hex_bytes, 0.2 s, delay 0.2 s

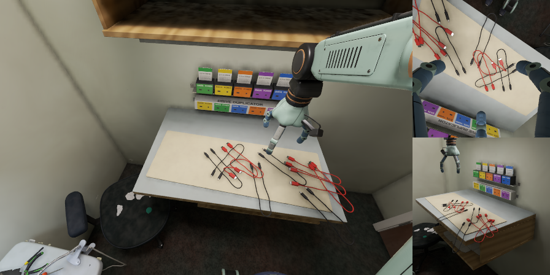R 236 427 359, 0 100 0, -99 0 14, 117, tips 0 -68 147, 57 33 147, -57 33 147. Base. Head 8 50. Camera 1554, 0 77 64, 100 0 0

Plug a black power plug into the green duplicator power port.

7AE9549B07FB80A82A6208008468027B37D080184D7D0801800800800800800
